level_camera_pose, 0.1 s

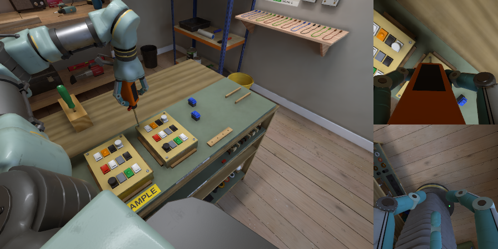R 516 434 65, 0 100 0, -14 0 -99, 38, tips 0 -27 146, 23 14 146, -23 13 147. L -185 375 497, -10 99 7, -33 -10 94, 32, tips 0 20 142, 25 -26 145, -12 12 136. Base. Head 36 46. Camera 582, 0 72 70, 100 0 0
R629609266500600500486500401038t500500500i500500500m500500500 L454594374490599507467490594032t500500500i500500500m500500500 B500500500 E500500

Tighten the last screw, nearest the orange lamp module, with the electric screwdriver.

L454594374490599507467490594017t500489494i467528480m518492491
